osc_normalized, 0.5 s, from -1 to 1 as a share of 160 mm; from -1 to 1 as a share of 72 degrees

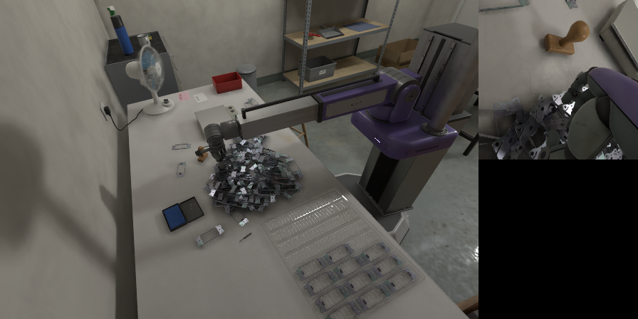R 818 -54 35, -19 23 -95, 15 -95 -26, 22, tips 16 20 106, 17 77 105, 6 36 87, -9 31 78, -18 33 71. Base. Camera 860 778 819, -12 -73 -68, -97 23 -9

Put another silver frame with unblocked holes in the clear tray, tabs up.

[-0.002, 0.001, -0.018, 0.000, 0.000, 0.000, 0.56, -0.001, 0.003, -0.007, 0.001, -0.008, -0.002, 0.000, 0.000, 0.000, 0.000, 0.000, 0.000, 0.000, 0.000, 0.000, 0.000, 0.000, 0.000]
